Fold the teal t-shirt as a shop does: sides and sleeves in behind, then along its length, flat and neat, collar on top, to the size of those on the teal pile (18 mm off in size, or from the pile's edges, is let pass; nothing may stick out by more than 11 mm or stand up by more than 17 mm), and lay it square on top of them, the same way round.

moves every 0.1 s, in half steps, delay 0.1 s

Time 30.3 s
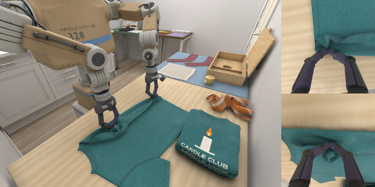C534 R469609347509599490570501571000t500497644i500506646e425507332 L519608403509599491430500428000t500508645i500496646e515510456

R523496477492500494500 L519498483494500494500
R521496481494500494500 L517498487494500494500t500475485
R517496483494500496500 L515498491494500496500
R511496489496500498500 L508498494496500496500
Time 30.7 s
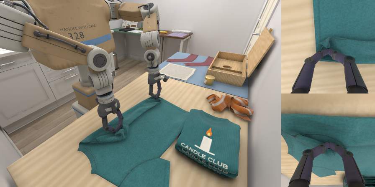C534 R474609342513598487570500571000t500497644i500506646e426508333 L523609399514598487430500429000t500506644i500496646e514511455

R506496494498500498500 L506498496
L502498498498500498500
R500498500
hold
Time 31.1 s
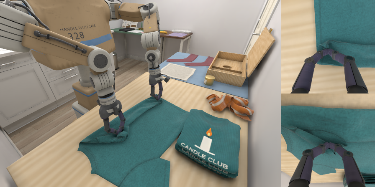C534 R476609340514598485570501571000t500497644i500506646e426508333 L525609398515598485430500429000t500506644i500496646e514511455

hold
hold
R500496500498500498500
R504496496 L502498502
R509498490498500498500 L506498498
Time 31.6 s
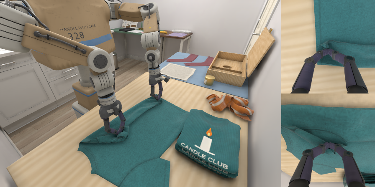C534 R477609339515598485570500571000t500497644i500506646e426508333 L525609398515598485430500429000t500506644i500496646e514511455

R513500485498500498500 L508500496498500498500
R517500481496500496500 L510500495496500498500
R519500477496500496500 L512498495496500498500
R524500473496500496500 L514498493496500498500
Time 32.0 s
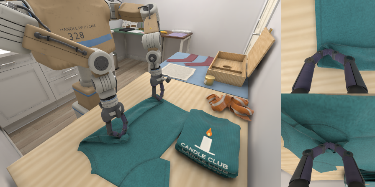C534 R480609335517597483570500571000t500497644i500506646e427509333 L528609397516597484430500428000t500506644i500496646e514512455

R526498470494500494500 L515498489496502496500
R524498465494500494500 L517500489496500496500
R524496463494500494500 L519498489496500496500
R524496461 L521498487496500496500
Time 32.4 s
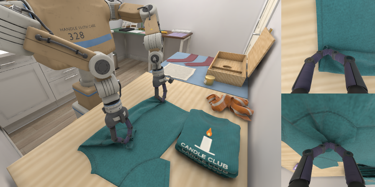C534 R486610328520596480570500571000t500497644i500506646e427510334 L531610394519596481430500429000t500506644i500496646e513513454

R526496462496500496500 L521496487494500494500
R524496463496500496500 L519494487494500494500
R520494467496500496500 L521492487494500496500
R516492475496500496500 L517488489496500496500
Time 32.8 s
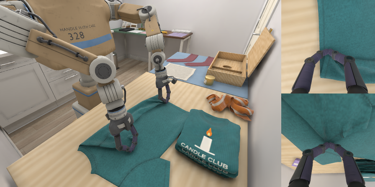C534 R491609319523595478570500571000t500497644i500506646e429512336 L536609390522595478430500429000t500506644i500496646e512514452

R511488481496500498500 L512484493496500496500
R509476487 L508476494
R507468490498500498500 L506470496
R504466494498500498500 L504470498
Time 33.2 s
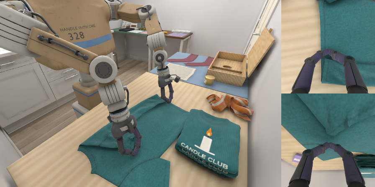C534 R494606316524594476570500571000t500497644i500506646e430511336 L539605388524594476430500429000t500506644i500496646e512512452

R502468496t500519489i500470482 L500472500498500498500t500478487i500533476
R502474498t500512493i500479489 L500478500t500485491i500525484
R500482500t500506497i500489495 L500484502500500500500t500491495i500516491
Rt500499499i500498499 Lt500498498i500506496
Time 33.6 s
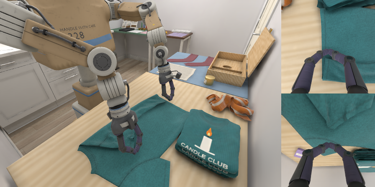C534 R495601315524594476570500571000t500496645i500507646e429508336 L539601387524594476430500429000t500507645i500496646e512509452

R498494502t500499499 Lt500501500i500501499
Ri500498499
R498496504i500498499 Lt500500499
L498496504
R490496507t500495500i500505500 L496496506502500502500t500504500i500496500
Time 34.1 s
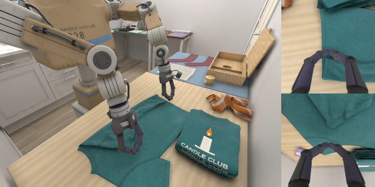C534 R495601315524594476570500571000t500493645i500507646e429508336 L539601387524594476430500429000t500509645i500495646e512509452

R479496511502500502500t500484501i500516501 L491496510504500504500t500511501i500486501
R465496518506500506500t500478501i500522501 L485498515506500506500t500515501i500480501
R452496525509500511500t500483501 L479498521510500509500t500512501
R440498532513500513500 L474498525513500513500t500506500i500491500
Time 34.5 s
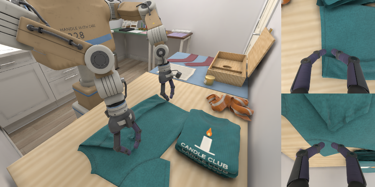C534 R490601317522595478570500571032t500475646i500523647e426506333 L537601389521596479430500429025t500522645i500481647e512508452

R432498534513500513500 L470500526515500515500t500501500i500497500
R424500537515500515500i500501500 L466502528515500517500
R424500537515500515500t500501500 L466504530515498517500
R425500540515500517500t500501500i500499500 L468506530515498515500i500501500
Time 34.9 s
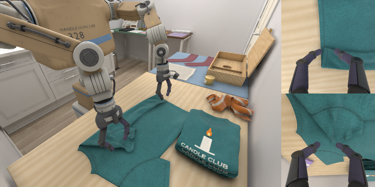C534 R476601324513598488570500571043t500470646i500529647e419505327 L531601394510599489430500429033t500525646i500476647e510508450

R428502536513500515500 L470506528515500513500
R436504532511500513500t500501500 L475506523511500511500t500499501
R444504529511500511500i500499500 L481508519508500508500
R457504521508500508500 L485510515t500499500
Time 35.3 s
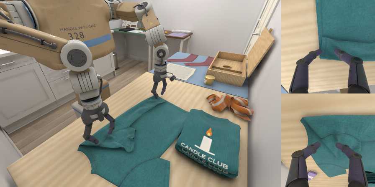C534 R461602331504600496570500571041t500471646i500529647e413505323 L525603399502600498430500429031t500524646i500476647e507510448

R465506516 L489510511502500502500
R475510511502500502500e494500498 L491512510
R479514509e498502498 L494514508
R486516507e502512498 L496512506
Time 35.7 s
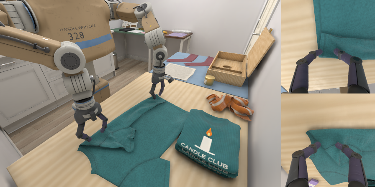C534 R455604334501600499570500571040t500471646i500528647e410505322 L523607400500600500430500429031t500524646i500477647e507512448

R490520505 L496510506
R494520504 L496510506
R496516502 L498510506
R498510502 L498506504
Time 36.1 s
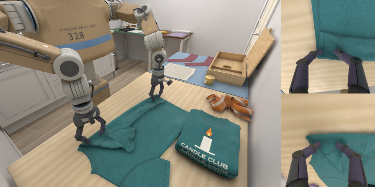C534 R453609334500600500570500571040t500471646i500528647e410508322 L523609400500600500430500429031t500524646i500477647e507514448

R498504504 L498502504
R498500504
hold
hold
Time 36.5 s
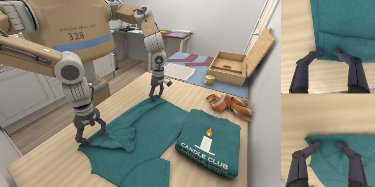C534 R453610334501600500570500571040t500471646i500528647e410509322 L523610400500600500430500429031t500524646i500477647e507514447

hold
hold
hold
L498496506
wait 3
R498496504 L498498506
R496496506 L496498508
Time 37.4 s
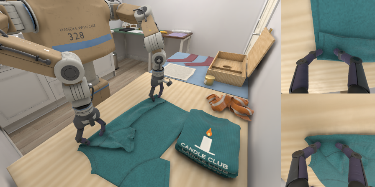C534 R453610334501600500570500571040t500471646i500528647e410509322 L523610401500600500430500429031t500524646i500477647e507514448

R494498508 L493496512
R491498510 L491496513
R489496513 L489498513
R487496513500500502500 L487498515
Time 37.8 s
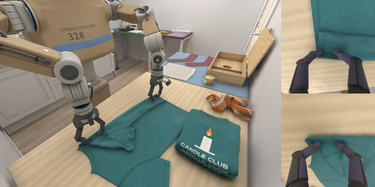C534 R451610336501600500570500571040t500471646i500528647e409509321 L521610402500600500430500429031t500524646i500477647e509513450

R485496513 L487498517
R487496513 L487498515
R487498513 L489498513
R489498511 L489498513
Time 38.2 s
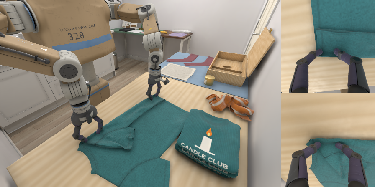C534 R448610338500600500570500571040t500471646i500528647e408509321 L519610405500600500430500429031t500524646i500477647e511512452

R491498510 L493498512
R496496508 L496498508
R496496506 L496498506500502500500
hold
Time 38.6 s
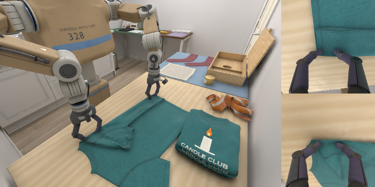C534 R447610339500600500570500571040t500471646i500528647e408509321 L518611406500600500430500429031t500524646i500477647e512512453

hold
hold
R500498502
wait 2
R498498502 L498500504
R498500502
L500500504
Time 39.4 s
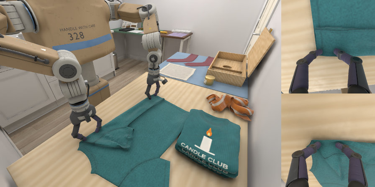C534 R447611339500600500570500571040t500472646i500528647e407510320 L518611406500600500429500429031t500524646i500477647e512512453

R500500504 L498500504
R498500506502500502500 L496500506
R496498508 L494498508
R491498510504500502500 L493498510i500501499
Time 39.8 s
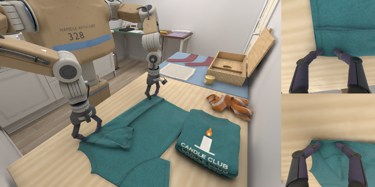C534 R447611339499600501570500571039t500472646i500528647e408510321 L518611406500600500429500429030t500524646i500477647e513512453

R489498509504500504500 L491500511
R489498511506500504500 L489500513500498502500
R489498511506500504500 L489498513
R489498511504500504500 L489498513i500499501
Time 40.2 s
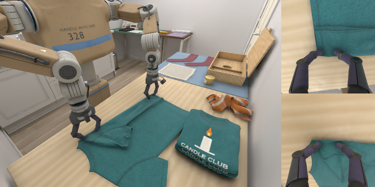C534 R445611341497600504570500571039t500472646i500528647e407510320 L516611408500600500430500429029t500523646i500478646e514512455

R491498510504500504500 L491498511
R493498510 L493500510
R496498506502500502500 Lt500500501i500499501
R498498504t500499501
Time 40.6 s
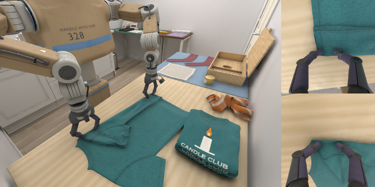C534 R444611342494600506570499571039t500472646i500528647e407510320 L515611409500600500430500429029t500523646i500478646e515512456

Li500498501
Rt500499500
hold
Lt500501500
Ri500501500
Li500498500
R498500504
Lt500501499i500497500
hold
L498502506
R498500504500500502500 L496500506i500499500
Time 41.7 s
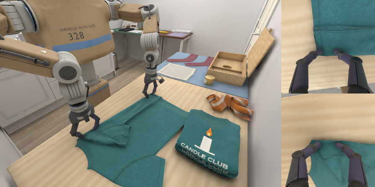C534 R444611343494600507570500571040t500471646i500528646e407511320 L514611409500600500430500429030t500524645i500477646e515512456

R496500508 L493500510t500496499i500506499
R491500510502500502500 L491500511t500491498i500513497
R489500509504500504500 L487500513t500487496i500519494
R489500511504500504500 L487500513t500491498i500513496
